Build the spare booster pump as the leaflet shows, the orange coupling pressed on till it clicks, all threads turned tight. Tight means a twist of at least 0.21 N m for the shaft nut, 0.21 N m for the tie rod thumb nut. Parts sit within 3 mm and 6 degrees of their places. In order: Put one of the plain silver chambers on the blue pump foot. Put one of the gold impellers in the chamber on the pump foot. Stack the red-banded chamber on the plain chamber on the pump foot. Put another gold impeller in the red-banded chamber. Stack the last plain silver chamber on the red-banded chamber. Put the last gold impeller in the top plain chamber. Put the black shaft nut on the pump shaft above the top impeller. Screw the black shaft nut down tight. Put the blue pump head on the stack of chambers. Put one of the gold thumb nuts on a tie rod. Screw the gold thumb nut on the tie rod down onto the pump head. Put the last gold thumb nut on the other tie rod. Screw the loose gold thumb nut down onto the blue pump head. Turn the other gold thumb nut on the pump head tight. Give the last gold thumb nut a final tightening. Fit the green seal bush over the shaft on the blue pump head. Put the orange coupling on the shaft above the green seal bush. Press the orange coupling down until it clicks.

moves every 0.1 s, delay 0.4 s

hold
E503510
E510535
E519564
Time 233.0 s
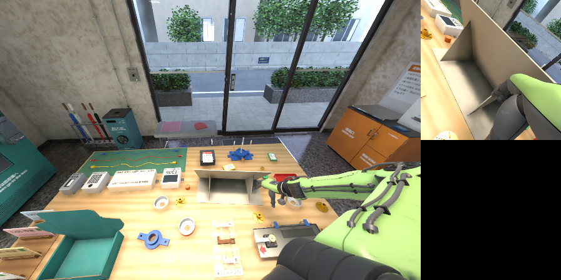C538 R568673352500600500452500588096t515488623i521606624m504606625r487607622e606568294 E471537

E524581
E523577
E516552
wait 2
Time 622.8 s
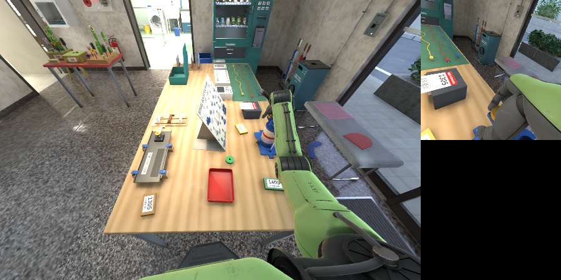C549 R577624403481595525579500561022t518524624i517579626m507544574r490540566e565604304 E492548

R486501515500494500500
R486501517501494500500t508502501m499500501
R484502513501495500500t514502502i500501500
R479503503t520504502
R482503494t525507502
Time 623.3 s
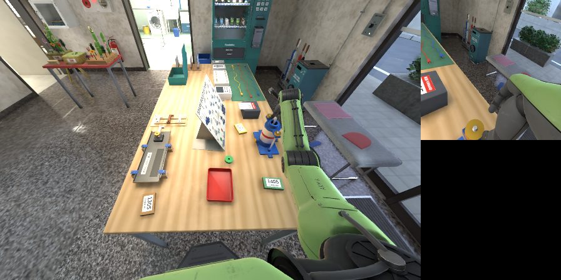C548 R586624408482595525581500559019t506522623i515569625m507544574r490540566e565596310 E492548

R497502489501504500500t521511500
R507501487500504501500t502502500
R507499492500502500500t495499500
R502499498500501500500t492498500
Rt494499500
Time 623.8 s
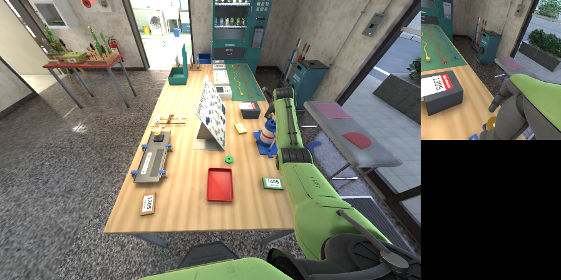C549 R579625408481595524578500563018t519524624i515570625m506543574r490540566e564599308 E492548

hold
Rt499500500
R499500500
R494500506500497500500
R488500511500495499500
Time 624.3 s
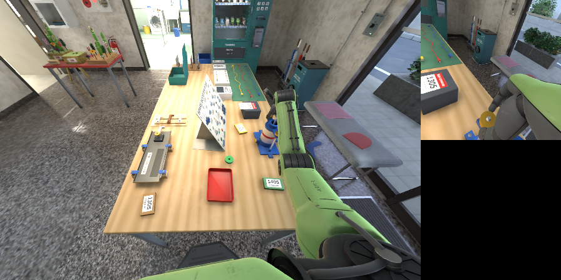C549 R581625406481595525580500560018t515523624i515570625m506543574r490540566e565600307 E492548

R481500502500495500500
R480499490500497500500
R494500487500501500500
R511500489500505500500
R516500484499506500500i499495500
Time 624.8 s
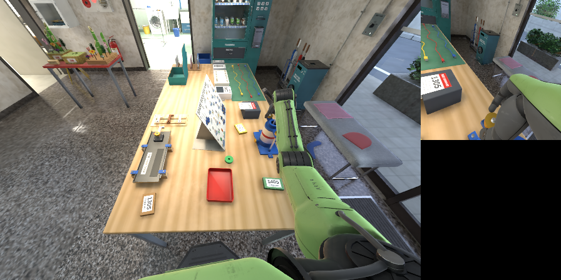C548 R578625408480595524577500564018t515523624i515570625m506543574r490540566e562600309 E492548

R516500480499507500500
R528500493499507500500i499486499
R535499513500505500500i500484498
R516500520500500500500i500495499
R493502515500496500500i499501500
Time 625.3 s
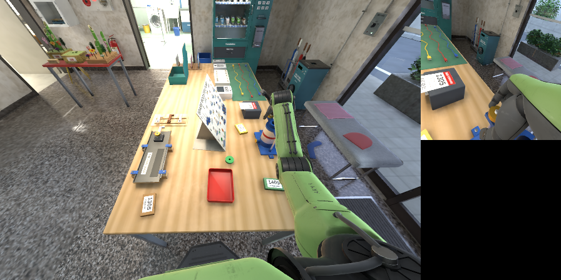C549 R578625402482595525579499561024t515523624i516582627m506544574r490540566e565604303 E492548

R487501514500494500500t506503500i500503500
R486501516500494500500t512502501i500503500
R472502504501495500500t517505501
R464503487501496500500t520512500
R484503480500501500500t507507499
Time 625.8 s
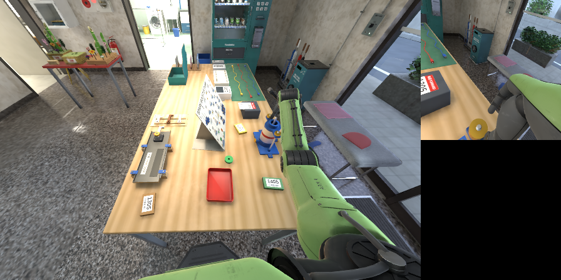C548 R584624408482595524580500560020t503521623i515568625m506543574r490540566e564596311 E492548

R509498483501505500500t498501500
R516498484500506500500t495499501
R518500481499507500500i498496499
R529500493499507500500t498499500i498489499
R536499512500505500500i498486499
